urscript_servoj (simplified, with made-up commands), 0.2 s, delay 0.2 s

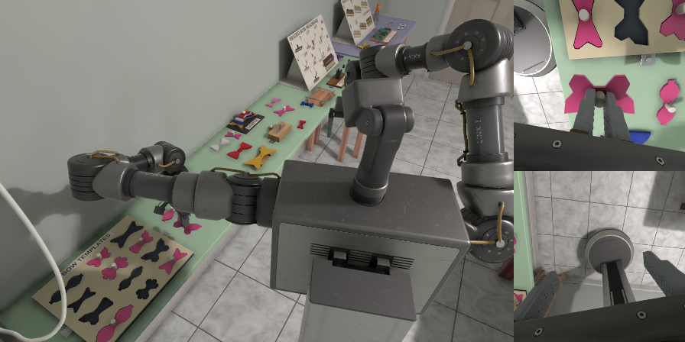R joints 149 -8 -132 98 -29 51 -157, 456 11 1310, 0 0 -100, 0 -100 0, 110. L joints 58 96 -79 130 -72 -10 85, 251 522 1017, 0 0 -100, 61 79 -1, 13. Torso joints 882. Base. Camera -476 122 1953, 73 14 -66, 19 -98 0
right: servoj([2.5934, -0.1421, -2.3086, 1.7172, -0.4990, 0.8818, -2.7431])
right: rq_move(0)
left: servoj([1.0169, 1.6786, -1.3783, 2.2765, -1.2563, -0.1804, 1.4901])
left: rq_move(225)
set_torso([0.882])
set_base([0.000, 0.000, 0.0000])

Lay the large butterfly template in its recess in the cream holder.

left: servoj([0.9926, 1.7425, -1.3979, 2.2484, -1.1976, -0.1619, 1.6958])
left: rq_move(255)
set_base([0.000, 0.000, 0.0002])
